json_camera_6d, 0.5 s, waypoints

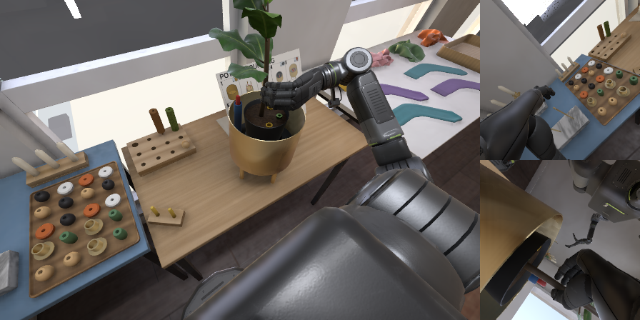R 74 -177 549, -91 -18 38, -36 80 -47, 15, tips 14 31 125, 19 61 125, 1 60 125, -13 59 122, -27 57 109. L -548 210 256, -1 60 80, 36 75 -56, 96, tips 14 31 112, 21 -124 112, 4 -125 113, -13 -125 110, -29 -121 89. Base. Head -36 52. Camera 678, 1 -60 -80
{"right": {"position": [0.074, -0.177, 0.549], "rotation": [0.224, 0.567, 0.793, -0.357, 0.805, -0.474], "gripper": 0.015, "thumb": [0.014, 0.031, 0.125], "index": [0.019, 0.061, 0.125], "middle": [0.001, 0.060, 0.125], "ring": [-0.013, 0.059, 0.122], "little": [-0.027, 0.057, 0.109]}, "left": {"position": [-0.548, 0.210, 0.256], "rotation": [0.932, -0.282, 0.226, 0.362, 0.745, -0.560], "gripper": 0.096, "thumb": [0.014, 0.031, 0.112], "index": [0.021, -0.124, 0.112], "middle": [0.004, -0.125, 0.113], "ring": [-0.013, -0.125, 0.110], "little": [-0.029, -0.121, 0.089]}, "base": [0.000, 0.000, 0.000], "head": [-0.629, 0.904]}

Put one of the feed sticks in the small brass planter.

{"right": {"position": [0.091, -0.134, 0.483], "rotation": [0.365, 0.642, 0.674, -0.429, 0.759, -0.490], "gripper": 0.030, "thumb": [0.015, 0.024, 0.124], "index": [0.021, 0.069, 0.125], "middle": [0.004, 0.069, 0.125], "ring": [-0.013, 0.070, 0.122], "little": [-0.028, 0.072, 0.109]}, "left": {"position": [-0.547, 0.210, 0.256], "rotation": [0.932, -0.282, 0.227, 0.362, 0.746, -0.560], "gripper": 0.096, "thumb": [0.015, 0.031, 0.112], "index": [0.021, -0.124, 0.111], "middle": [0.004, -0.125, 0.113], "ring": [-0.013, -0.125, 0.110], "little": [-0.029, -0.121, 0.088]}, "base": [0.000, 0.000, 0.000], "head": [-0.627, 0.903]}
